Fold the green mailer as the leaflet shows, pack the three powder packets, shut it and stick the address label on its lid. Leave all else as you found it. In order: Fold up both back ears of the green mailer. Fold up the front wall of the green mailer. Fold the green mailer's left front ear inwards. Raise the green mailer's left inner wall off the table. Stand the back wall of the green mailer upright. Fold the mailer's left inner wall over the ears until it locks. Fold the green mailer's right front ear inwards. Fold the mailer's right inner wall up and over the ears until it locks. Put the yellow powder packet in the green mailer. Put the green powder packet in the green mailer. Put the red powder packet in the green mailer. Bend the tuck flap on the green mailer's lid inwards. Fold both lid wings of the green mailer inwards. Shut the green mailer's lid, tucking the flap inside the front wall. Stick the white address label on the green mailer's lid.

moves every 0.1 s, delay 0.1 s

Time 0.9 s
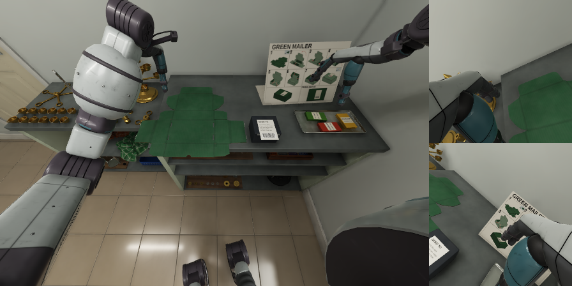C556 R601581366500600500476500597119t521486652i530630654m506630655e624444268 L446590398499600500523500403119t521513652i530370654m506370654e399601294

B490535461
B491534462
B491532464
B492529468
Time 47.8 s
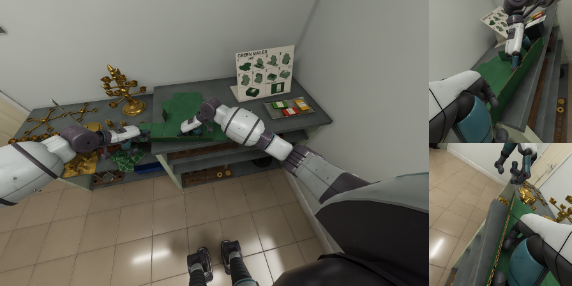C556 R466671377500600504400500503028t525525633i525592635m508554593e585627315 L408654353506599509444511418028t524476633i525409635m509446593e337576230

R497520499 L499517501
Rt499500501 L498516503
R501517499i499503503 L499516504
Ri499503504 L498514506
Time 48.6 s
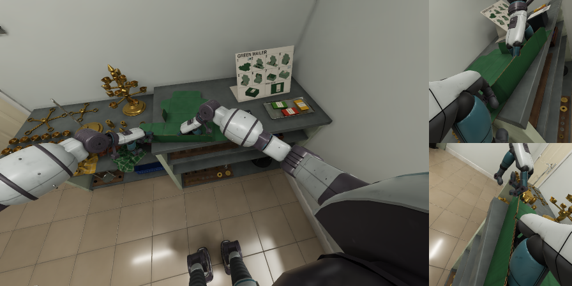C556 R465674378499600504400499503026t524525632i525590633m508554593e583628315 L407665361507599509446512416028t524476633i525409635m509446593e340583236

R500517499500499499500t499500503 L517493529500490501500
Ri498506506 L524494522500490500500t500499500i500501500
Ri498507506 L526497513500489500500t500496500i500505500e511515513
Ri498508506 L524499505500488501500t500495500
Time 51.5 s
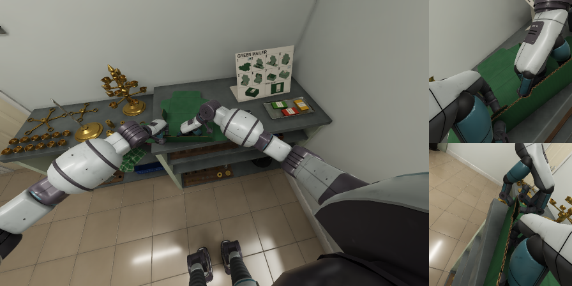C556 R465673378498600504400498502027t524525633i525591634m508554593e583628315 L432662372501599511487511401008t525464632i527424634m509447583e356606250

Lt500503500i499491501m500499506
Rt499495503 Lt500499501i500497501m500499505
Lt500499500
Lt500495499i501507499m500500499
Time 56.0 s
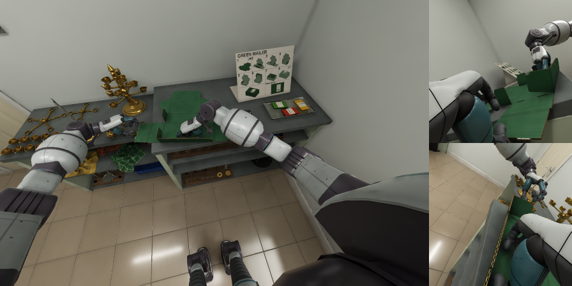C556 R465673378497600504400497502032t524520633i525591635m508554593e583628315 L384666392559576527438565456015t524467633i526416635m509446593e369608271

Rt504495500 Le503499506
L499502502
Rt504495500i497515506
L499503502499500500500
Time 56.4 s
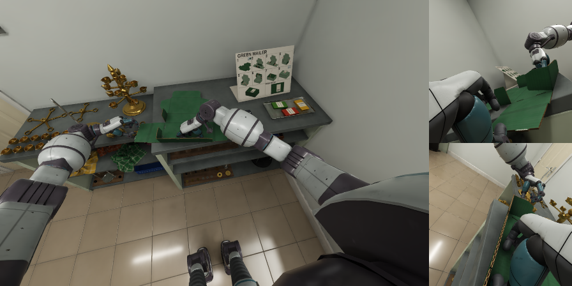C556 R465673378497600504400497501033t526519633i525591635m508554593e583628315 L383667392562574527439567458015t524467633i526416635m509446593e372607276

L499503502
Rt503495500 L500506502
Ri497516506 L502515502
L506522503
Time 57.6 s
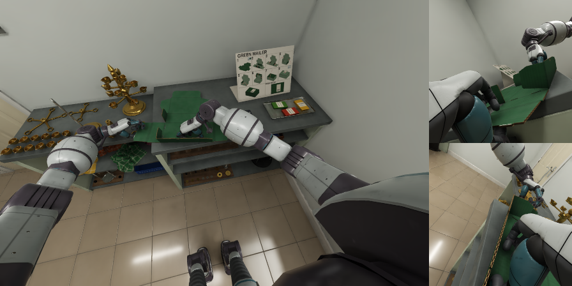C556 R465673378498600504400498501034t527518633i525591635m508554593e583627315 L390670392562574527439566457016t524467633i526416635m509446593e373611273

L510468501501499512500e471485471
Ri497517506 L515467501501499516500e471482473
Ri497517505 L521467501501500518500e472477478
Rt502495500 L526471500501500518500t500500501e475475484
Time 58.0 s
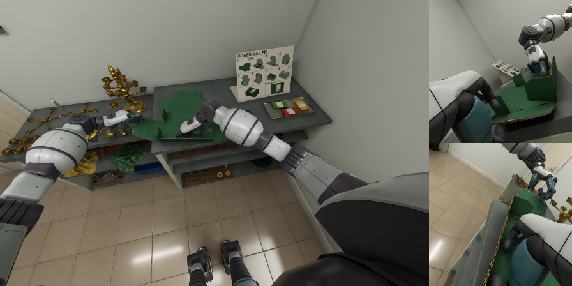C556 R465673378498600504400498501034t527518633i525591635m508554593e583627315 L394656392547584528428555457016t524467633i526416635m509446593e361605262

L532474499502499518500e478473489
L537477499502499518500
L542483497501500517500
L546490497500500515500t501499499
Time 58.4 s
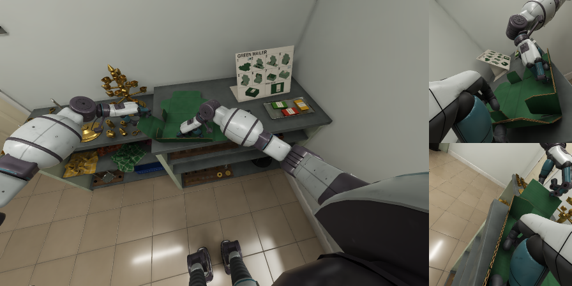C556 R465673378498600504400498501035t527518633i524592635m508554593e583627315 L407645391521593530416533457017t524468634i526416635m509446593e351593258

L547498498500500512500
L545505499501500509500
L540512501500500506500
Ri497515505 L532514502500500503500e509505514
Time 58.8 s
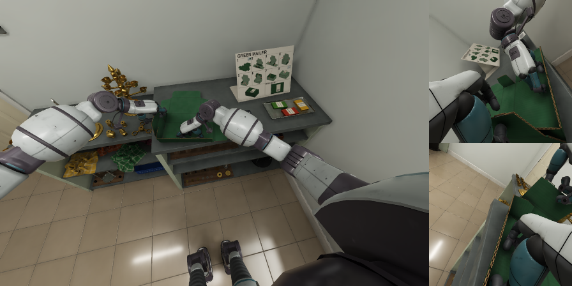C556 R464673378498600504400498501035t527518633i524592635m508554593e583627315 L426643388503595531411517457017t524468633i526416635m509446593e351588263

L517512503t502499500
hold
hold
hold
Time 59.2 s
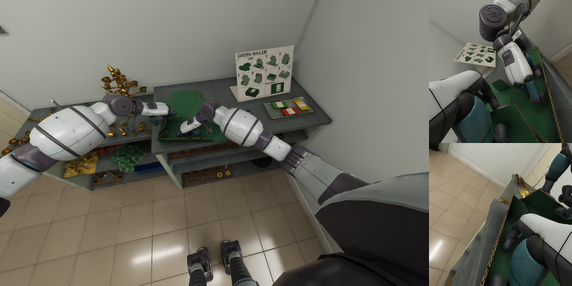C556 R465673378498600504400498501035t527518633i524592635m508554593e583627315 L434646388500595532411514457016t524467633i526416635m509446593e354590266

hold
L499504496499504501500t501501500i500499500
Ri497514505 L498504488498508502500t501502500i500498500
L498502481497512503500
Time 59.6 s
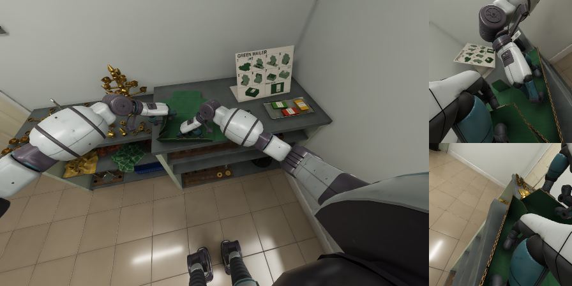C556 R465673378498600504400498501035t527518633i524592635m508554593e583627315 L434646387500595531410513459016t524467633i525416635m509446593e353589266

L498501477497515504500t500501500
Rt502494500 L498503476496516504500
R502518500 L497505476496515504500t499500500
R504509502 L497509477497513504500
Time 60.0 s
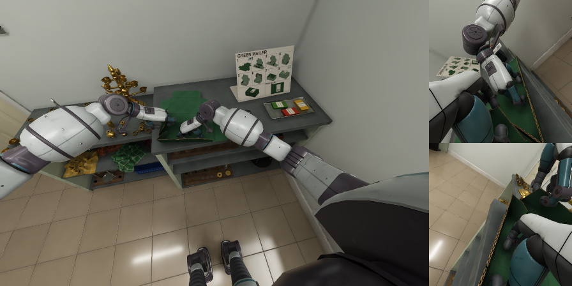C556 R465673378498600504400498501035t527518633i524592635m508554593e583627315 L434646377501596528403507479019t525469633i525414635m509446593e351587264

R506501505t502495500 L498513478497509503500e495497493
R505508509i498511504 L499519479498505502500e495499490
R504518511t498508500i499505502 L499523481
R503520507500502498500t497510500i499501501 L500526488
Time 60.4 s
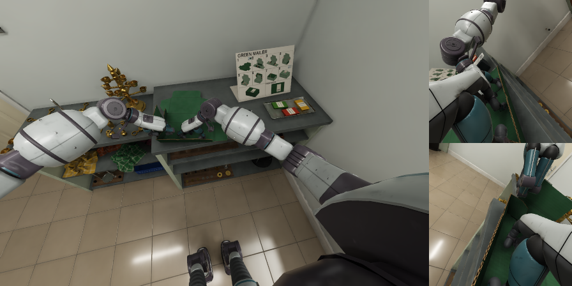C556 R466672379498600504400498501044t529513634i523601638m508554593e584627315 L433650366500597526400502493019t524469633i525414635m509446593e349586259

R504518504t497510500i499499502 L499527499
Rt498506499i499497502 L500522509
Rt499504499i499495502 L500515514
Ri500493502 L500506516499500500500
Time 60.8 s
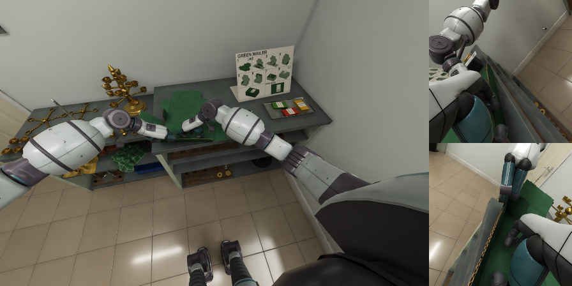C556 R466673381496600504400496502033t526524633i524601636m508554593e584627315 L433660364500597525400502493019t524469633i526415635m509446593e350590258

Ri499492503 L500501516
Rt499500500i500491502 L500499515
Rt499499500i500490502 L500501511
Rt499499501i500489502 L500501504
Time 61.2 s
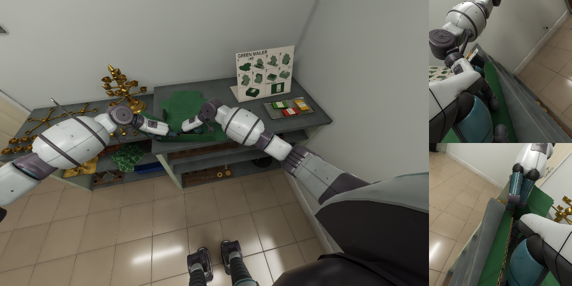C556 R466673381496600504400496502030t525526633i524599635m508554593e584627315 L434660370500597525400502493019t524469633i526414635m509446593e353591263

Ri501488502 L500500499
Ri501488502 L500500496i499500500
Rt500499500i501489501 L500501495i499500501
L500501497
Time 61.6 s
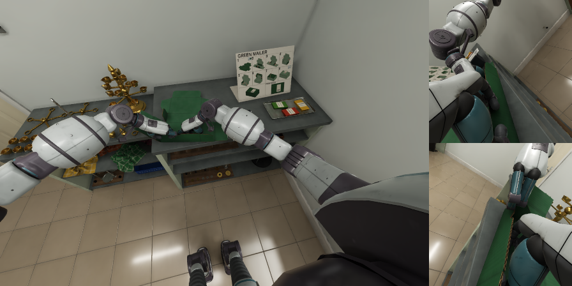C556 R466673381496600504400496503028t524525633i524593636m508554593e584627315 L433660369500597525400502493019t524469633i525414635m509446593e353591262

hold
hold
Ri500495502
Rt500498501
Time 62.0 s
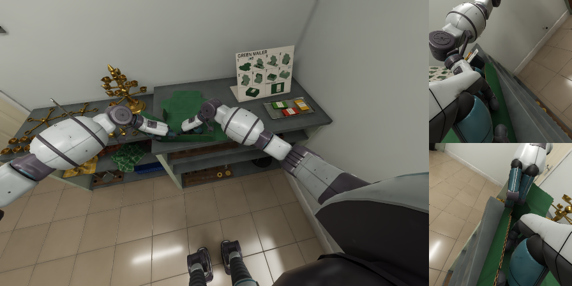C556 R466673381497600504400497503026t524525633i525589635m508554593e584627315 L433659368500597525400502493019t524469633i525414636m509446593e352591261

Ri500496502 Li500500499
Ri500497502 L501501501
L502500501
Rt500498501
Ri499498502
Ri499499503
hold
R507511501t500501501i500496501 L500499500t500504500i499497500
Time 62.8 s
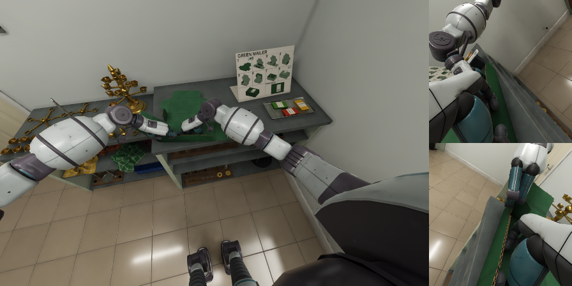C556 R466673381497600504400497503026t524525633i525590634m508554593e583627315 L434659368500597525400502493019t524469633i525414635m509446593e352591261

R507501501t500504501i501495501 L501494497500499500500t500506501i499493500
R509489503500499498500t500504500 L501489496i499493500e494491497
R508474506t500504499i501495500 L500486498t500503500i500496500
R510466510t500503500i500497500 L500485502i500499500
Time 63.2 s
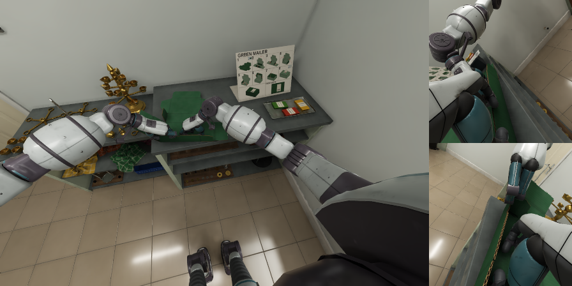C556 R469669381499600504400499502021t524529634i526585635m508554593e585626315 L434655366500597525400502492028t524475634i524408635m509446593e351589259

R516471515t500503500 L503489509i500501500
R520477521t500503500 L507494520
R520480526t500500499i500498499 L512499532
R517479531498500499500t500504498i501493497m500500497 L516507538
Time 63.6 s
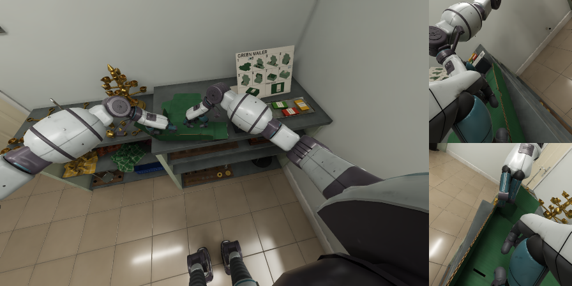C556 R475657389499600504400499502015t524533633i526583635m508554593e588620320 L436650372500597525400502492028t524475633i525408635m509446593e352587264

R511478536495501499500t500501500i500501500m500501500 L517519537
R504476541493501500500t500502500i500499500 L512534526e523514522
R499476544492501500500t499499501i499504501m500500502 L504548509e516518507
R495479544492502499500i500502501m500500501 L499545498e509518497
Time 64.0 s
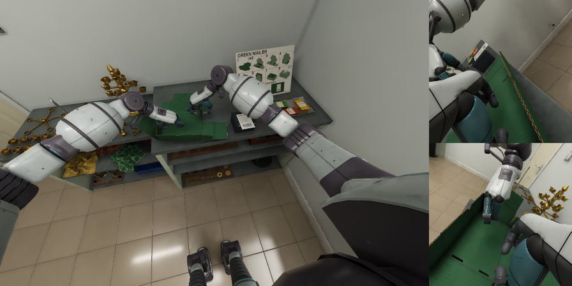C556 R479646405499600496400499503013t525534633i526581634m508555592e584612328 L441660386500597524400502492028t524475633i525408635m509446593e362592276

R494488540492502499500 L498526495
R495499532493501499500
R498513520496501499500 L500501499
R500525510
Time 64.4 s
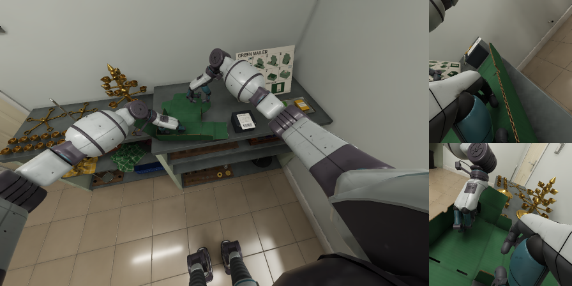C556 R478642420500599484400501505015t524533633i526583635m508554593e569601340 L441669385500597525400502492028t524475633i525408635m509446593e365597275

R501528503
R500522500501500500500
hold
R500504499
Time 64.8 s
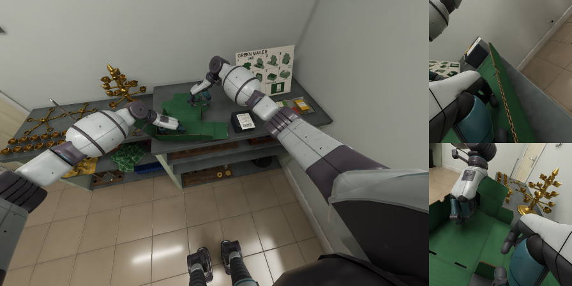C556 R478652422500599484400501505015t524533633i526583635m508554593e564602340 L441669385500597525400502492028t524475633i525408635m509446593e365597275

hold
hold
hold
hold
R499500500 L500500499
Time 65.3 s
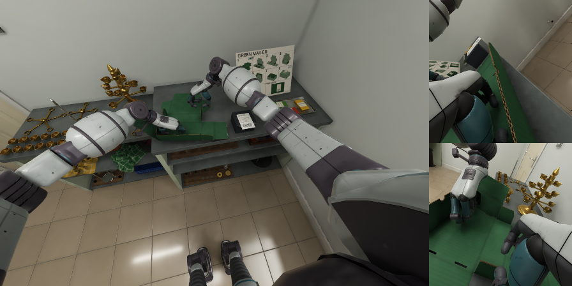C556 R478652422500599485400501505015t524533633i526583635m508554593e565603339 L441669385500597525400502492028t524475633i525408635m509446593e365597275

hold
hold
L500501499
hold
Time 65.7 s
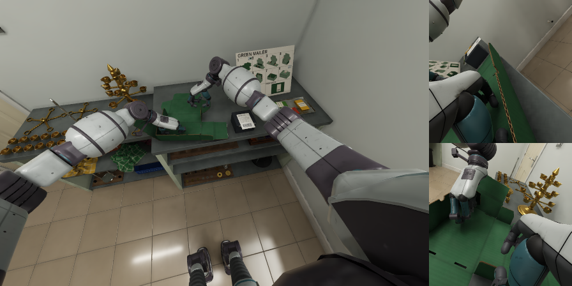C556 R477652422500599485400501506015t524533633i526583635m508554593e565603340 L441669384500597525400502492028t524475633i525408635m509446593e365597275

R501502500t501501500i500498500 L500502500
R503512501i500499500 L500508500
R505523501t501504499i501496498m500500498 L500515500
R503522500t500502500i500497500m500499500 L500520501
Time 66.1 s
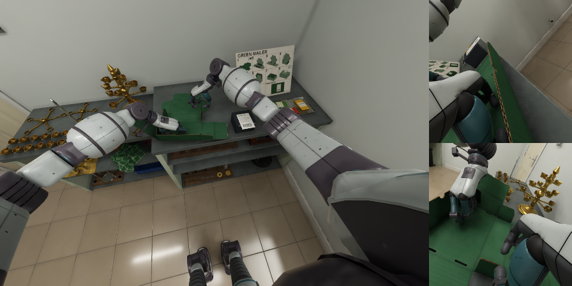C556 R478655422500599485400501506013t524534633i526582635m508554593e564603340 L441671384500597525400502492028t524475633i525408635m509446593e365597275

R501511501t499504500i500495500m500500501 L500519501
R500504501m500500501 L500515500
R500506501t500503500i501495500 L500515500
R499507502t500502500i500495500 Lt500501502i500499503
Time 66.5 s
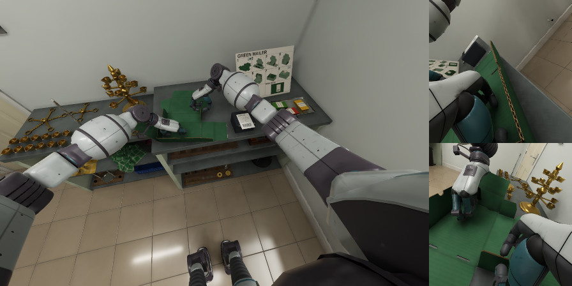C556 R479660423500599485400501505007t524538633i526577635m508554593e563605340 L441674386500597525400502492027t524475632i525409633m509446593e366600276

R499506503t500503500i500495500
R500505503t500503500i500495500
R500504503t500504500i500495500 Lt500501503
Rt500504500i500495500 Li499499504
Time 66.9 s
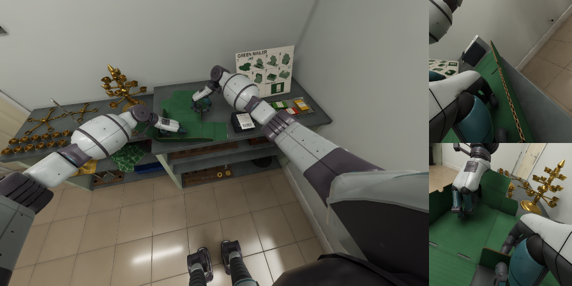C556 R479662423500599485400501505001t524541633i527571635m508554593e562606339 L441674386500597525400502492027t524475632i525409633m509446593e367600276

R499501502t500504500i500495500
Rt500504500 Li499498504
Rt500504500i500498500 Lt500502503i499498504
Rt501503498i501496498m500500499 L499516500
Rt502509495i502490494m500500497 Li499497504
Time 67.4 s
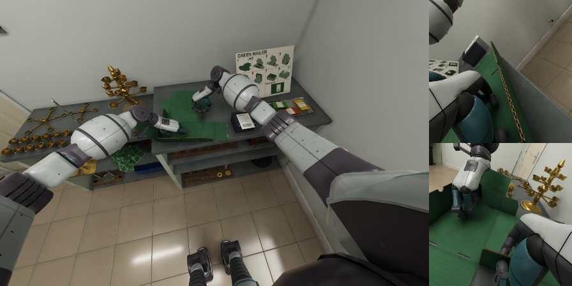C556 R479662423500599485400501506000t524546634i528566636m509554593e562606339 L441674386500597525400503492027t524475633i525409634m509446593e366600276

R499501504t502513492i503486491m500499496 Lt500502503
R499501505t501510495i502490494m500500496
Rt501506496i502492495m500500496
Rt501508496i502491494m500500496 Li499496504
